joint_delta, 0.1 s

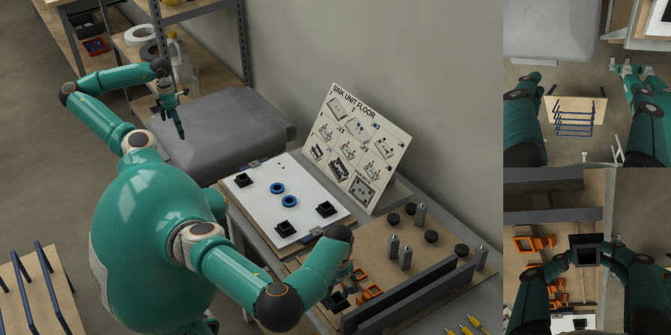R joints 93 110 -90 128 -81 74 36, 319 -403 959, -1 -1 -100, -100 0 1, 32, tips 0 -25 145, 12 24 146, -12 24 146. L joints 101 135 -78 131 -66 93 -71, 221 454 1076, 0 0 -100, 0 -100 0, 126, tips 0 75 145, 12 -74 147, -12 -74 147. Torso joints 471. Base. Camera -206 -1105 2158, 32 70 -64, 87 -48 -9

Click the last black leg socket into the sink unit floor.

R521511529494533543490485t500518494i500485495m500484495 B500500500
